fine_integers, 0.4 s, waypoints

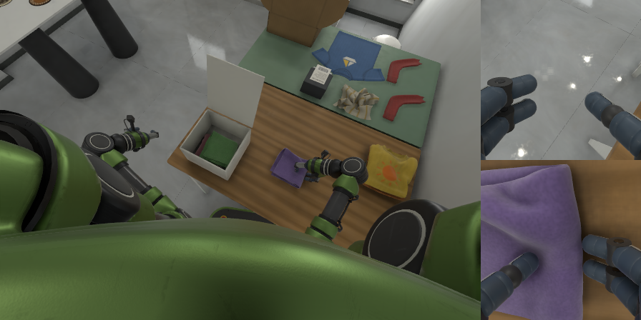R 368 -228 21, 7 19 -98, -32 -92 -20, 36, tips 0 -27 145, 12 26 146, -12 26 146. L 409 457 135, 63 27 -73, 22 -96 -17, 40, tips 0 29 146, 12 -28 146, -12 -28 147. Base. Camera 86 9 821, 35 5 -93, 15 -99 0
36824,-22789,2121,-28996,4910,-578,3635,0,-2745,14513,1151,2602,14620,-1151,2598,14615,40893,45746,13489,-27097,-2148,-10170,4018,0,2922,14561,1151,-2819,14633,-1152,-2793,14659,0,0,0

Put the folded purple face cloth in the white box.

37037,-22249,2051,-28995,4912,-560,2471,0,-2132,14517,1152,1950,14623,-1151,1945,14619,40905,45761,13476,-27096,-2146,-10168,4005,0,2879,14556,1152,-2780,14626,-1151,-2754,14653,7,4,0
